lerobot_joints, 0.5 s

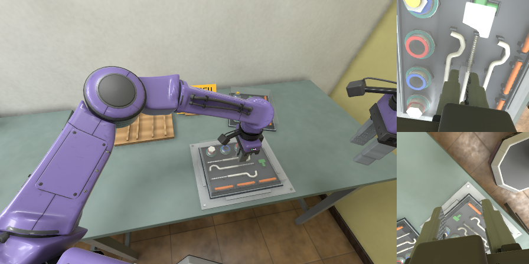R joints 151 60 49 108 80 119 -80, 441 -299 1109, 0 0 -100, -98 20 0, 50. L joints 115 -1 57 77 -33 -79 19, 499 -56 917, 0 0 -100, -92 -39 0, 13. Torso joints 718. Base. Camera 128 17 1432, 65 15 -74, 22 -98 0
{"right_j1.pos": 151.1, "right_j2.pos": 60.0, "right_j3.pos": 48.9, "right_j4.pos": 107.7, "right_j5.pos": 79.6, "right_j6.pos": 118.7, "right_j7.pos": -79.9, "right_grip.pos": 53, "left_j1.pos": 115.2, "left_j2.pos": -1.4, "left_j3.pos": 57.2, "left_j4.pos": 77.5, "left_j5.pos": -32.9, "left_j6.pos": -79.2, "left_j7.pos": 19.5, "left_grip.pos": 14, "t1.pos": 718.0, "forward.pos": 0.0, "left.pos": 0.0, "turn_left.pos": 0.0}

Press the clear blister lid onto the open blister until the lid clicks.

{"right_j1.pos": 151.1, "right_j2.pos": 60.1, "right_j3.pos": 48.9, "right_j4.pos": 107.8, "right_j5.pos": 79.6, "right_j6.pos": 118.6, "right_j7.pos": -79.9, "right_grip.pos": 53, "left_j1.pos": 116.2, "left_j2.pos": -1.1, "left_j3.pos": 57.7, "left_j4.pos": 77.6, "left_j5.pos": -32.0, "left_j6.pos": -80.2, "left_j7.pos": 19.6, "left_grip.pos": 36, "t1.pos": 718.4, "forward.pos": 0.0, "left.pos": 0.0, "turn_left.pos": 0.0}
